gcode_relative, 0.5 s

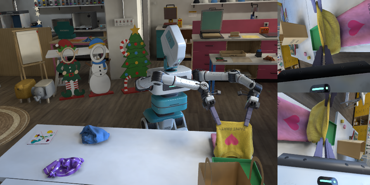R 632 56 962, 73 1 -68, 64 -35 68, 8. L 709 197 961, 43 -57 -70, -65 35 -68, 8. Base. Camera 1823 -845 1725, -89 29 -35, 33 94 -4

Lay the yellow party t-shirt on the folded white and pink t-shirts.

T1 G91 G1 X-33.4 Y16.9 Z-21.6 A0.6 B0.8 C0.2 S7.6
T2 G91 G1 X-33.4 Y16.6 Z-21.5 A0.3 B0.5 C0.1 S7.3
